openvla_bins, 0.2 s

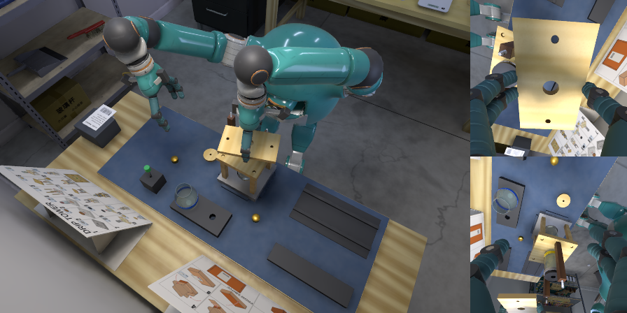R -176 -130 797, 28 54 79, 15 -84 52, 100, tips 0 -59 145, 12 58 147, -12 58 147. L 38 -40 724, 2 54 84, -23 82 -52, 77, tips 0 50 146, 12 -44 147, -12 -44 147. Base. Camera 943, -3 -53 -85

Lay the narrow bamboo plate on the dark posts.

128 128 128 128 128 128 203 128 128 128 128 128 128 128 128 128 127 98 142 129 146 157 127 128 128 128 128 128 128 128 128 128 128 128 128
